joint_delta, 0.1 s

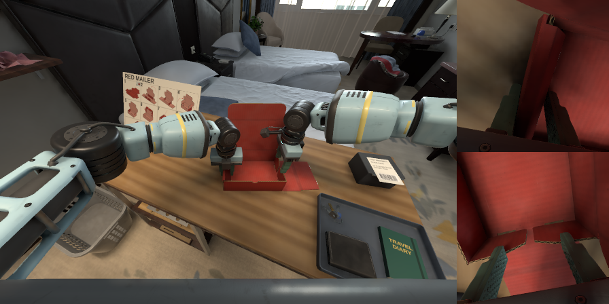R joints 124 33 -116 89 98 -70 -38, 552 -201 79, 1 0 -100, 100 1 1, 64. L joints 108 7 -102 70 88 -75 65, 546 6 24, 0 -1 -100, 1 -100 1, 29. Torso joints 421. Base. Head 0 47. Camera 184 0 529, 68 0 -73, 0 -100 0

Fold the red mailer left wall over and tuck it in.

R488495496487502502492501 L501501501494505492493490 B500500500
